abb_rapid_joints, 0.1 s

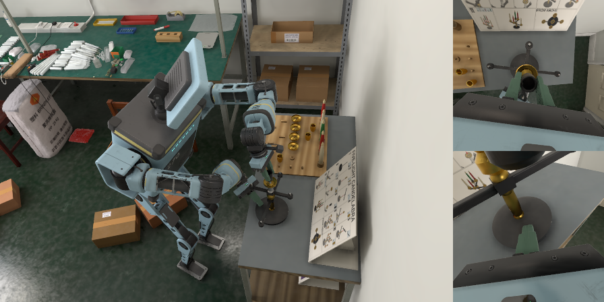R joints 106 -15 -128 92 -141 97 -39, 461 48 32, 81 -24 -54, -29 -96 -1, 0. L joints 120 21 -84 98 -99 94 -101, 517 49 270, 29 0 -96, 4 -100 1, 29. Torso joints 443. Base. Camera 950 -772 1445, -41 54 -73, 86 49 -12
T_ROB_R: MoveAbsJ [105.5,-15.0,-127.5,92.3,-141.0,97.1,-39.4], vmax, fine, tool0;
T_ROB_R: g_MoveTo 0.0;
T_ROB_L: MoveAbsJ [119.6,20.5,-83.8,98.4,-98.6,94.1,-100.7], vmax, fine, tool0;
T_ROB_L: g_MoveTo 29.1;
Set_torso [443.3];
Set_base [0.0,0.0,0.0];

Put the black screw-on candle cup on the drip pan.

T_ROB_R: MoveAbsJ [104.7,-14.4,-128.0,91.0,-140.5,94.5,-40.3], vmax, fine, tool0;
T_ROB_L: MoveAbsJ [119.6,20.5,-83.7,97.8,-98.6,94.0,-101.2], vmax, fine, tool0;
T_ROB_L: g_MoveTo 14.7;
Set_torso [442.3];
